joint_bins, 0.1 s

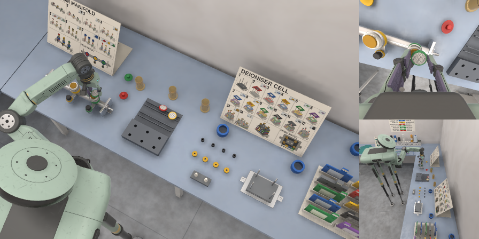R joints -72 105 75 110 70 98 135, 651 110 140, 0 -1 -100, 6 -100 1, 39. Torso joints 602. Base. Camera -63 -516 1771, 38 12 -92, 25 -97 -2

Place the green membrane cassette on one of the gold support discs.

127 127 129 129 129 127 129 75 128 128 128 128
